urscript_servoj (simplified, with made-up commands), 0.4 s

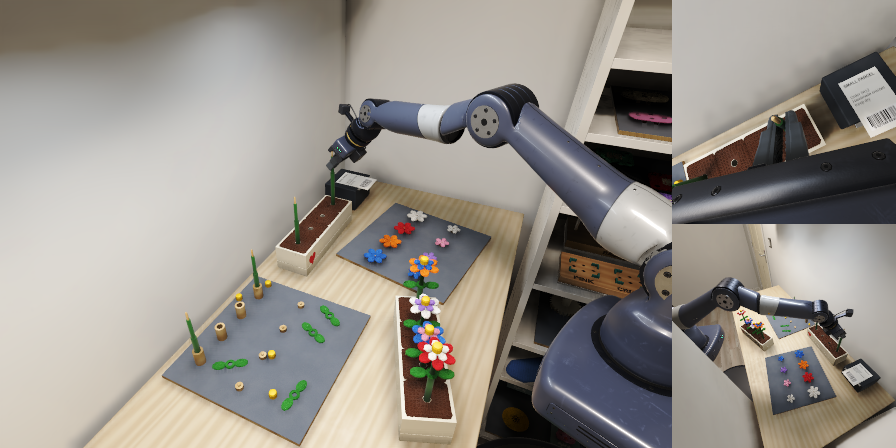R joints 7 76 24 14 43 -23, 866 -55 204, 61 10 -78, 16 -99 1, 7. Torso joints 580. Base. Camera 86 654 733, 60 -56 -57, -68 -73 -1
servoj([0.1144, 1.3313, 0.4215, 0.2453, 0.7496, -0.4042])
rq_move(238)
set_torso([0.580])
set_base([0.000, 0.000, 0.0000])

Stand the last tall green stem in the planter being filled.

servoj([0.1155, 1.3689, 0.4278, 0.2617, 0.7097, -0.4229])
rq_move(254)
set_base([0.000, 0.000, 0.0006])
